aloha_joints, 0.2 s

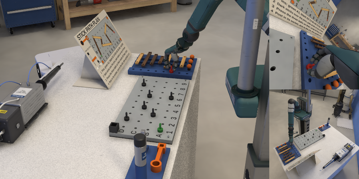R joints -38 49 99 -6 0, 530 392 952, 0 0 -100, 78 62 0, 26, tips 15 27 124, 24 67 126, 6 68 125. Torso joints 768. Base. Camera -1160 471 1774, 87 6 -49, 5 -100 -4
[-0.671, 0.863, 1.735, -0.104, -0.002, 0.27, 0.015, 0.027, 0.124, 0.024, 0.067, 0.126, 0.006, 0.068, 0.125, 0.768, 0.000, 0.000, 0.000]

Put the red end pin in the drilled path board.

[-0.671, 0.886, 1.728, -0.120, -0.002, 0.27, 0.015, 0.027, 0.124, 0.024, 0.067, 0.126, 0.006, 0.067, 0.125, 0.769, 0.000, 0.000, 0.000]
